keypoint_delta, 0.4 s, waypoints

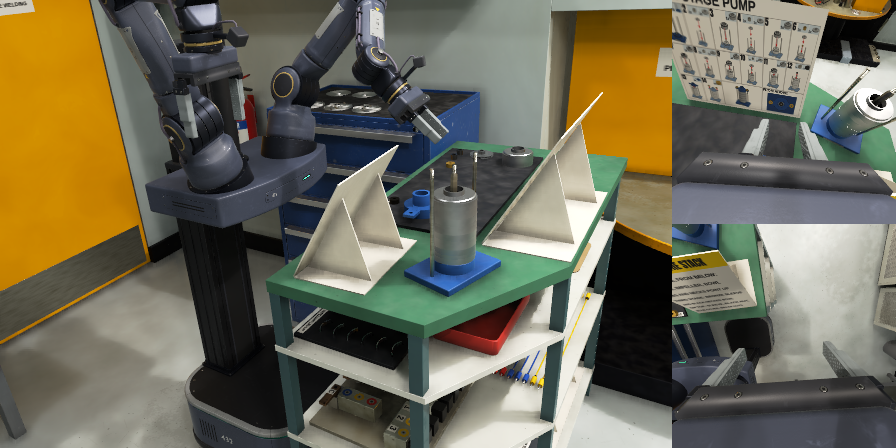R -228 236 983, 0 100 0, -54 0 -84, 110. L 208 371 1267, 65 68 -34, -46 0 -89, 42. Base. Camera 1453, -3 42 91, 100 7 0

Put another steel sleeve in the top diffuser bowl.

R500500500500500500501499500 L530543618539501549499501562 B500500500
